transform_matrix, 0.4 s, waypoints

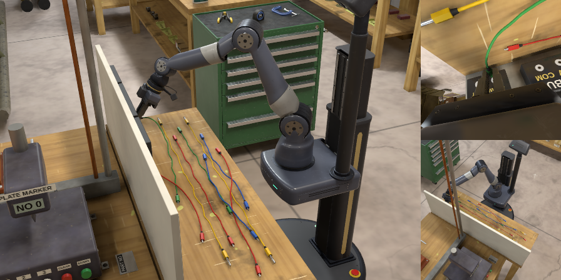R 596 -269 74, 57 1 -82, 0 100 2, 11. Base. Camera 890 1478 1051, -27 -80 -53, -94 33 -3
matrix: -0.818 0.005 0.574 0.596 0.013 1.000 0.010 -0.269 -0.574 0.015 -0.818 0.074; gripper: 0.011
base: 0.000 0.000 0.000

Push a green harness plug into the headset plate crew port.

matrix: -0.819 0.005 0.574 0.609 0.012 1.000 0.009 -0.268 -0.574 0.015 -0.819 0.075; gripper: 0.000
